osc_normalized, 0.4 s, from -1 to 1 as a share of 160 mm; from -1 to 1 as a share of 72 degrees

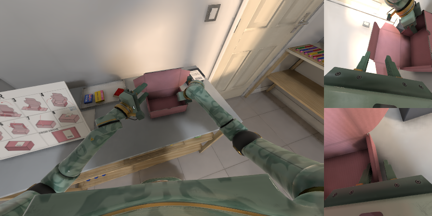R 601 -173 810, 50 8 -86, 17 -99 0, 33. L 501 46 1002, 82 -58 -5, -7 -1 -100, 44. Base. Camera 142 -5 1356, 58 -4 -81, -8 -100 0

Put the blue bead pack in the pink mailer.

[-0.114, -0.190, 0.470, -0.001, -0.002, 0.013, 0.33, -0.016, 0.001, 0.002, 0.000, 0.003, 0.002, 0.20, 0.000, 0.000, 0.000]
